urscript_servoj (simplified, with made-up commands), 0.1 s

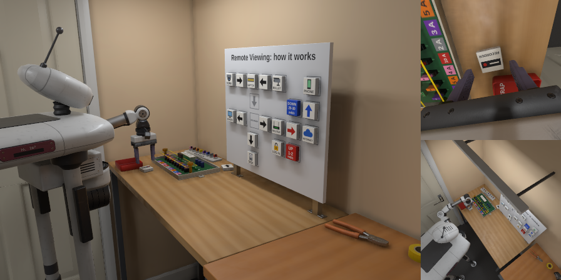R joints -85 107 68 106 67 105 72, 623 207 56, 1 1 -100, -99 17 -1, 68. Torso joints 433. Base. Camera -317 -1136 523, 70 68 -23, 69 -72 -3
servoj([-1.4859, 1.8713, 1.1881, 1.8547, 1.1715, 1.8309, 1.2599])
rq_move(98)
set_torso([0.433])
set_base([0.000, 0.000, 0.0000])

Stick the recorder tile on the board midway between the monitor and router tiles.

servoj([-1.4849, 1.8667, 1.1930, 1.8605, 1.1765, 1.8253, 1.2566])
set_base([0.000, 0.000, -0.0003])
